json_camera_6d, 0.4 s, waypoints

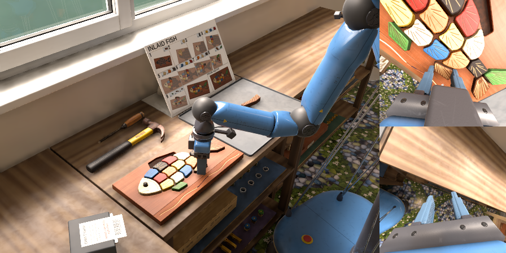R 659 -364 1653, -20 44 87, 17 -86 48, 42. L 41 130 1246, -1 81 59, 11 -59 80, 43. Base. Camera 876, 1 -81 -59
{"right": {"position": [0.659, -0.364, 1.653], "rotation": [-0.964, -0.245, -0.101, 0.169, -0.863, 0.476], "gripper": 0.042}, "left": {"position": [0.041, 0.130, 1.246], "rotation": [-0.994, -0.074, 0.081, 0.109, -0.587, 0.802], "gripper": 0.043}, "base": [0.000, 0.000, 0.000]}

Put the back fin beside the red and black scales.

{"right": {"position": [0.658, -0.364, 1.653], "rotation": [-0.964, -0.245, -0.101, 0.169, -0.863, 0.476], "gripper": 0.042}, "left": {"position": [0.041, 0.130, 1.246], "rotation": [-0.994, -0.070, 0.085, 0.110, -0.588, 0.802], "gripper": 0.058}, "base": [0.000, 0.000, 0.000]}
